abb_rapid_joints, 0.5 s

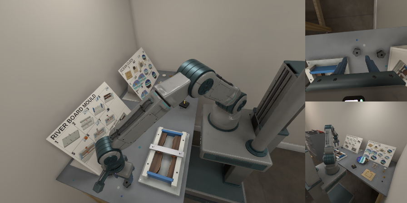R joints -51 44 -7 77 6 59 135, 482 443 92, 0 1 -100, 100 -4 0, 56. Torso joints 522. Base. Camera 249 604 704, 27 -70 -66, -96 -28 -9
MoveAbsJ [-50.6,43.8,-6.9,77.2,5.8,58.9,135.0], vmax, fine, tool0;
g_MoveTo 56.3;
Set_torso [522.4];
Set_base [0.0,0.0,0.0];

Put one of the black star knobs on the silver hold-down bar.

MoveAbsJ [-50.0,48.6,-6.7,79.0,6.6,52.3,134.0], vmax, fine, tool0;
Set_base [0.1,0.0,0.0];
